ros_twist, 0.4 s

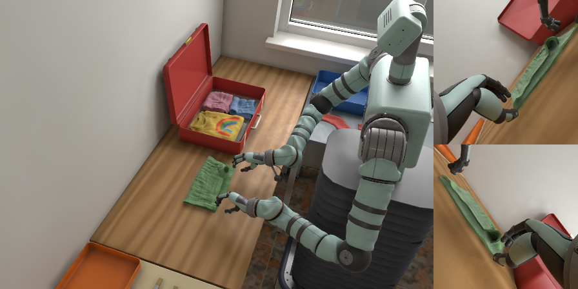R 472 48 37, 57 0 -82, 80 21 56, 25, tips 13 21 104, 18 58 105, 3 58 105. L 466 253 35, 58 1 -82, -81 18 -57, 25, tips 12 -20 104, 18 -59 105, 3 -58 105. Base. Camera 222 1170 1171, 22 -71 -67, -94 -33 4

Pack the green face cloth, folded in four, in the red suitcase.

right_twist: {linear: {x: 0.018, y: 0.020, z: 0.010}, angular: {x: 0.08, y: -0.05, z: -0.04}}
right_gripper: {position: 0.031}
right_thumb: {thumb_x: -0.001, thumb_y: -0.006, thumb_z: 0.000}
right_index: {index_x: 0.000, index_y: 0.004, index_z: 0.000}
right_middle: {middle_x: 0.000, middle_y: 0.008, middle_z: 0.000}
left_twist: {linear: {x: -0.012, y: 0.013, z: 0.025}, angular: {x: -0.03, y: 0.05, z: -0.02}}
left_gripper: {position: 0.025}
left_thumb: {thumb_x: 0.000, thumb_y: 0.000, thumb_z: 0.000}
left_index: {index_x: 0.000, index_y: 0.000, index_z: 0.000}
left_middle: {middle_x: 0.000, middle_y: 0.000, middle_z: 0.000}
cmd_vel: {linear: {x: 0.000, y: 0.000}, angular: {z: 0.000}}
